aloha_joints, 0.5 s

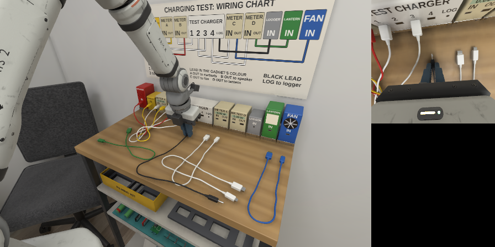R joints 41 34 109 -3 22 6, 479 -376 14, 18 -18 -97, -71 -70 0, 9. Torso joints 426. Base. Camera -108 -260 398, 85 -16 -50, -21 -98 -5
[0.724, 0.597, 1.909, -0.044, 0.376, 0.104, 0.08, 0.426, 0.000, 0.000, 0.000]

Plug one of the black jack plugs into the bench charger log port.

[0.747, 0.513, 1.848, -0.012, 0.521, 0.037, 0.00, 0.426, 0.000, 0.000, 0.000]
